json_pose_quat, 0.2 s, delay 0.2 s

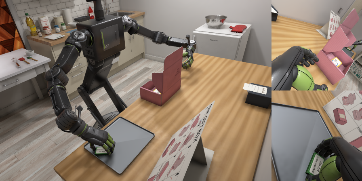R 528 -533 861, 1 0 -100, 77 64 0, 61, tips 15 8 124, 21 84 125, 4 84 125, -12 86 122, -27 85 110. L 495 269 953, -40 -83 -38, -90 43 0, 62, tips 15 -8 124, 21 -85 125, 4 -85 125, -13 -86 122, -27 -88 109. Base. Camera 1023 -828 1519, -56 62 -55, 78 63 -7
{"right": {"position": [0.528, -0.533, 0.861], "rotation": [0.004, 0.427, 0.904, 0.001], "gripper": 0.061, "thumb": [0.015, 0.008, 0.124], "index": [0.021, 0.084, 0.125], "middle": [0.004, 0.084, 0.125], "ring": [-0.012, 0.086, 0.122], "little": [-0.027, 0.085, 0.110]}, "left": {"position": [0.495, 0.269, 0.953], "rotation": [0.471, 0.441, -0.704, 0.298], "gripper": 0.062, "thumb": [0.015, -0.008, 0.124], "index": [0.021, -0.085, 0.125], "middle": [0.004, -0.085, 0.125], "ring": [-0.013, -0.086, 0.122], "little": [-0.027, -0.088, 0.109]}, "base": [0.000, 0.000, 0.000]}

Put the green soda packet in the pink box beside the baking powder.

{"right": {"gripper": 0.043, "thumb": [0.015, 0.014, 0.124], "index": [0.021, 0.079, 0.125], "middle": [0.004, 0.081, 0.125], "ring": [-0.012, 0.077, 0.122], "little": [-0.027, 0.078, 0.109]}, "left": {"index": [0.021, -0.086, 0.125], "middle": [0.004, -0.086, 0.126], "ring": [-0.012, -0.085, 0.121]}}
